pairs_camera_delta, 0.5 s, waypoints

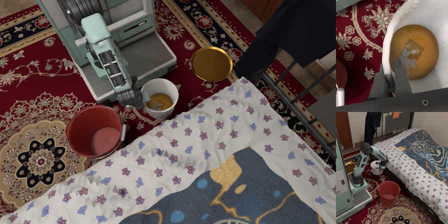R -119 -51 1109, 17 7 98, 93 -33 -14, 10. Camera 1364, 0 -39 -92

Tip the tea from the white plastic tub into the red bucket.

position x=-91 y=+41 z=-81 rotation rx=-0.2 ry=-5.0 rz=-8.6 grip=-10
